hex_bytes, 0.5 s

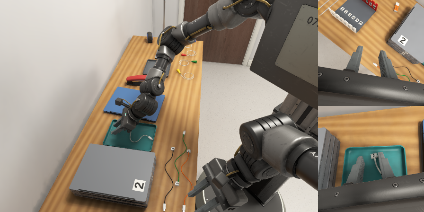R -198 748 586, -69 72 -1, -2 0 100, 31. L 97 568 201, -62 76 -19, -29 0 96, 36. Camera 794, 0 72 70, 100 0 0

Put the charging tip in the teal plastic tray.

743822406A2A7DF598B65800800800800800800AD0
